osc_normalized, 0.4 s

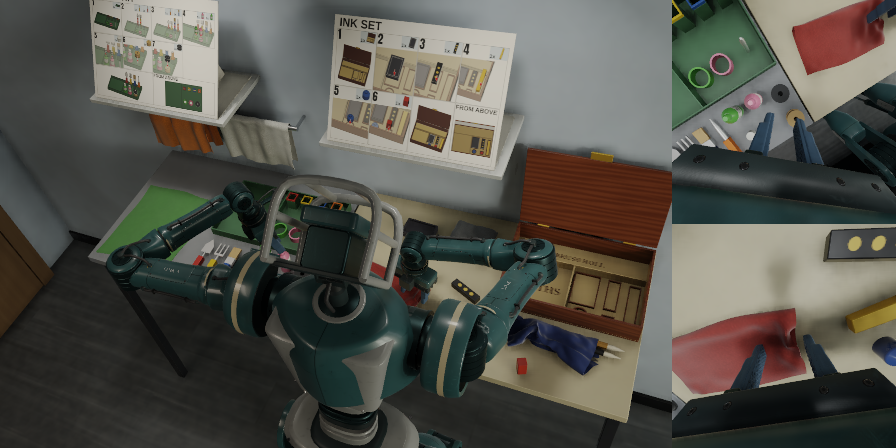R 373 -2 28, 2 7 -100, -25 -97 -8, 53. L 316 347 181, 14 -22 -97, -70 -71 6, 28. Base. Camera -568 -419 1512, 56 36 -75, 39 -91 -15

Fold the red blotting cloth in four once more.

[0.023, 0.001, -0.068, -0.014, 0.000, -0.044, 0.06, 0.000, 0.000, 0.000, 0.000, 0.000, 0.000, 0.49, 0.000, 0.000, 0.000]
